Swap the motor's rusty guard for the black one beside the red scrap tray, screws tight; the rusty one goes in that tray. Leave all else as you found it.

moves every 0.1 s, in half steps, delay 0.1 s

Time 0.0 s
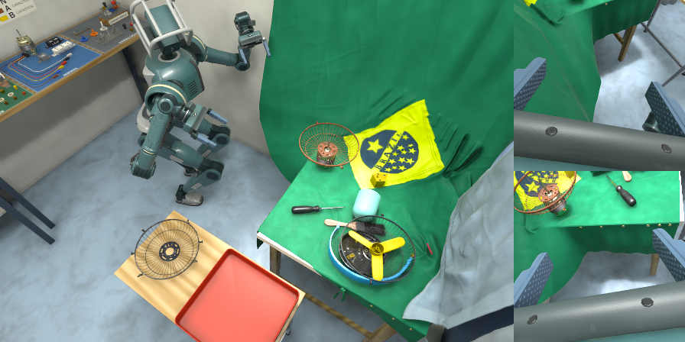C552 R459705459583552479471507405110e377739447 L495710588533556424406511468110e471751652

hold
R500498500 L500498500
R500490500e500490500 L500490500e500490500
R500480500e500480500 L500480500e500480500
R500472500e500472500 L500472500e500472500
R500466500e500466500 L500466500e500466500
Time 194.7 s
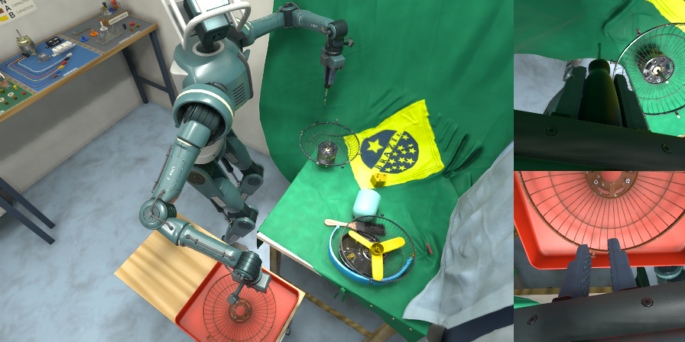C552 R489759330504600504408502540020e421693365 L569698525500600500533500405029e530658588

R443550449496518505500
R461554466496512505500
R477556482497508503500
R490552492
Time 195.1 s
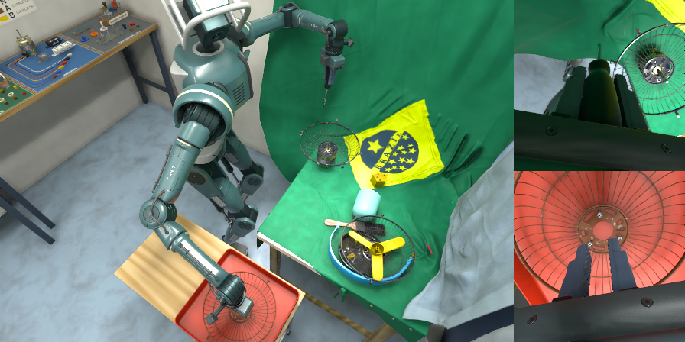C552 R476770317500600501415500553020e422695366 L569698525500600500533500405029e530658588

R498542499
R499530502
R499516502
hold
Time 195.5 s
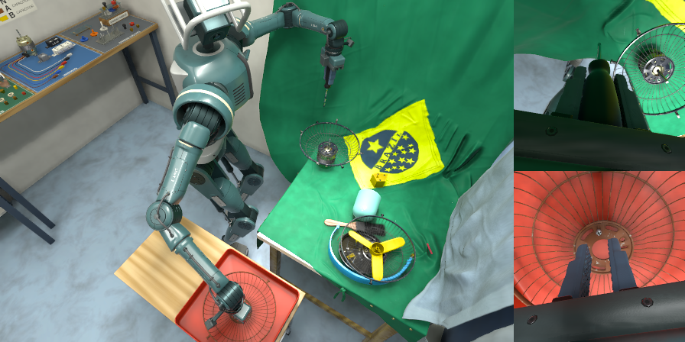C552 R475780316500600500416500554020e425699367 L569698525500600500533500405029e530658588

hold
hold
R500506500
R501514498
R501522498
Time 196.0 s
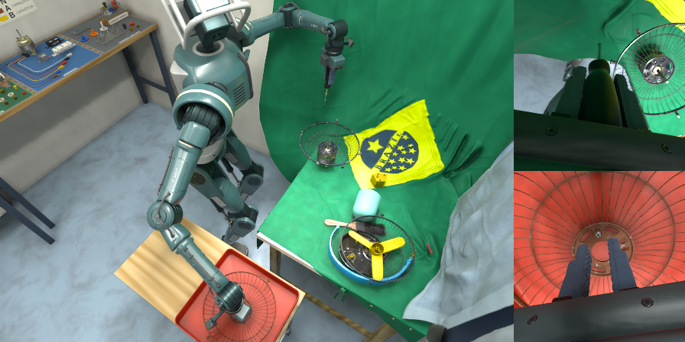C552 R475781316500600500416500554020e425699368 L569698525500600500533500405029e530658588

R500526500
R500526500499500497500
R500522500
R500516500500500500500
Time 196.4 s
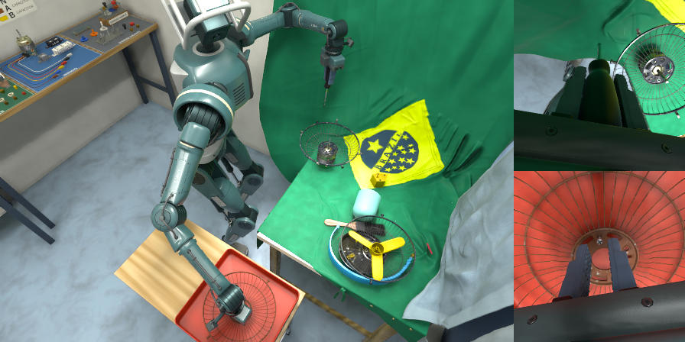C552 R475786316501600499416501554020e427702368 L569698525500600500533500405029e530658588

R500510500
hold
R500502500
hold
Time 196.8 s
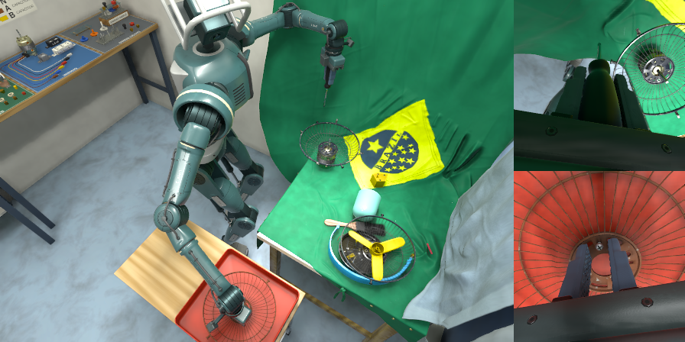C552 R475788316501600499416501554020e429703369 L569698525500600500533500405029e530658588

hold
hold
R500498500500500500487
hold
R500500500
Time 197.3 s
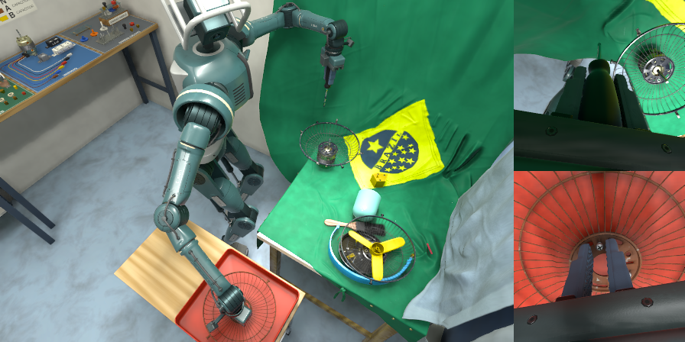C552 R475788316501600499416501554011e429703369 L569698525500600500533500405029e530658588

hold
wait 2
R500494500
R500486500
R500470500
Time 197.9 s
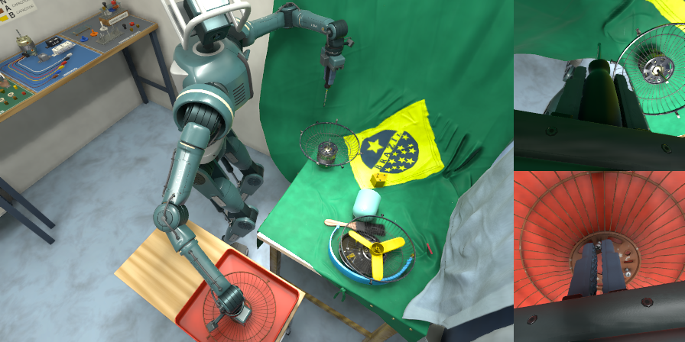C552 R475787316501600499416501554008e428703368 L569698525500600500533500405029e530658588

R500456500
R502438501
R507424504500498500500
R520426515500496500500
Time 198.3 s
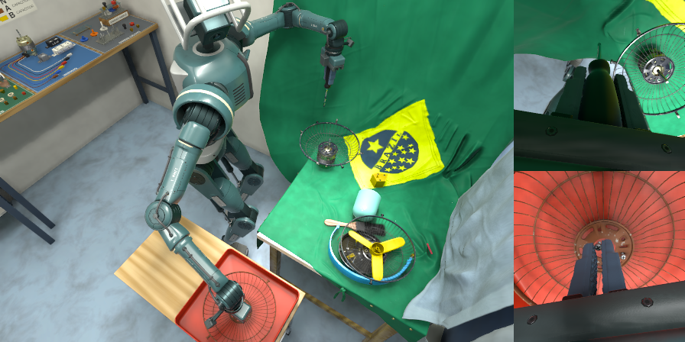C552 R475776316501600499416501554008e424698367 L569698525500600500533500405029e530658588

R537438529500492500500
R556450546500488500500
R572456562500486500500
R586456577502482501500
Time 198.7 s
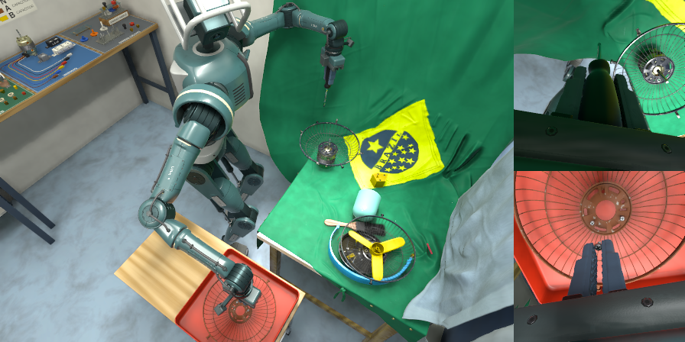C552 R485763325501600499412501548008e421694366 L569698525500600500533500405029e530658588

R592456585502478501500
R594456590500478500500e547500480
R591458594501480498500
R590458595503480499500
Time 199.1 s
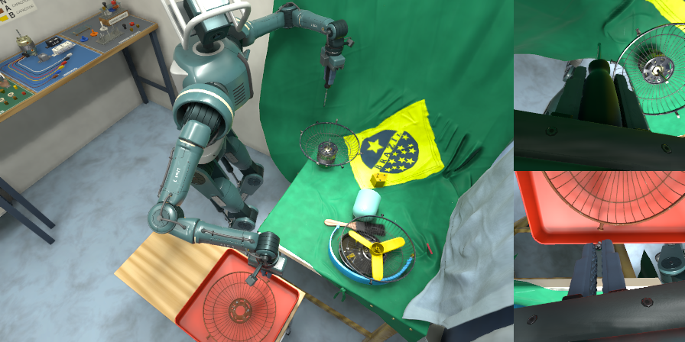C552 R504753344500600499406501534008e429693361 L569698525500600500533500405029e530658588

R588460597502478501500
R584464597502478501500e583516492
R581466599503478499500e588534508
R580466602503478499500e596534515
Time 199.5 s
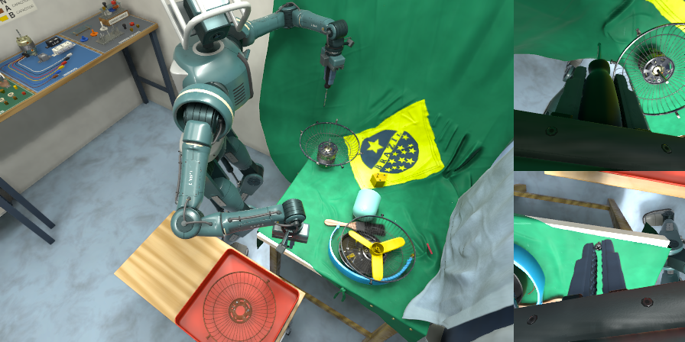C552 R522744366500600499402500518008e445694358 L569698525500600500533500405029e530658588

R578468606501478498500e602512511
R575470605501478498500e603492507
R570472606503478499500e605488514
R567476609503478499500e606490525
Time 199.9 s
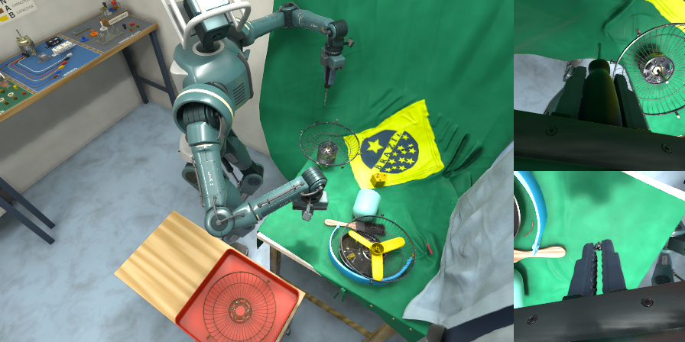C552 R539737389500600499400500501008e467697360 L569698525500600500533500405029e530658588

R564476612502478501500e608482532
R562478611500480500500e605476539
R560480613501480498500e599476550
R554484615503478499500e593482563
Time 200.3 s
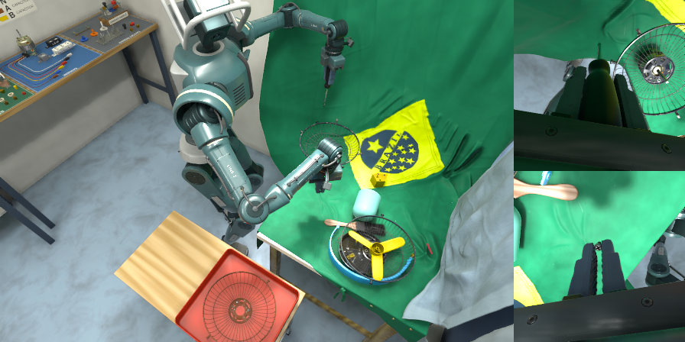C552 R552732413500600499401500485008e491694368 L569698525500600500533500405029e530658588

R552484616502478501500e591476568
R549486618500478500500e584478578
R549488620501478498500e573486592
R544492620503480499500e562490599
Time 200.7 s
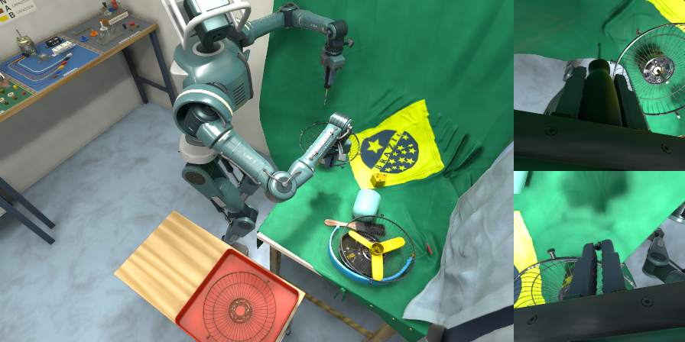C552 R564729439500600499405499469008e511689383 L569698525500600500533500405029e530658588

R541494619503480499500
R535496609501482498500
R527498591500484500500
R518508565500488500500
